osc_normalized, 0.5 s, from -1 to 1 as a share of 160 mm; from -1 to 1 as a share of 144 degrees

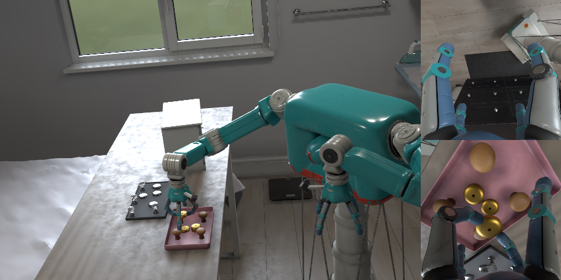R 541 -334 69, 0 -1 -100, 77 -64 1, 30, tips 0 -22 111, 82 0 119, 0 21 111, -75 0 122. L 375 253 249, 0 2 -100, 0 -100 -2, 126, tips 0 73 123, 73 0 123, 0 -73 123, -73 0 123. Base. Camera 1284 1073 1065, -49 -77 -41, -81 58 -11

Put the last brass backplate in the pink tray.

[0.000, 0.009, -0.206, 0.001, 0.001, 0.000, 0.77, 0.000, 0.000, 0.000, 0.000, 0.000, 0.000, 0.000, 0.000, 0.000, 0.000, 0.000, 0.000, 0.000, 0.000, 0.000, 0.000, 0.000, 0.000, -1.00, 0.000, 0.000, 0.000, 0.000, 0.000, 0.000, 0.000, 0.000, 0.000, 0.000, 0.000, 0.000, 0.000, 0.000, 0.000]
